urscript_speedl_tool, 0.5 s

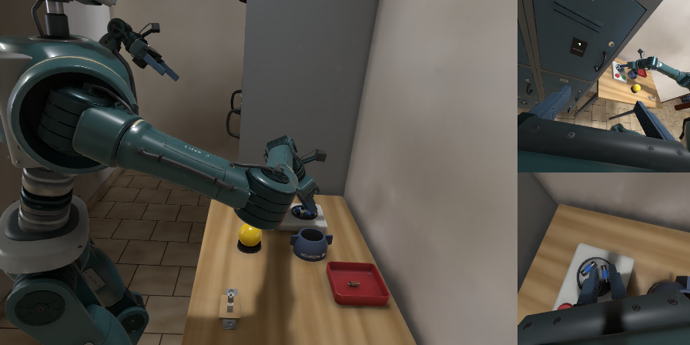R 171 470 878, 47 84 28, 52 -1 -86, 19. L -274 196 1193, 78 55 -28, -13 -29 -95, 110. Base. Camera 1386, 3 40 92, 100 -7 0

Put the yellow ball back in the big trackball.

speedl(in_tool([0.012, 0.000, -0.019, 0.00, 0.00, 0.00]), a=5) # right
rq_move(212) # right
speedl(in_tool([0.000, 0.000, 0.000, 0.00, 0.00, 0.00]), a=5) # left
rq_move(0) # left
set_base([0.000, 0.000, 0.000])
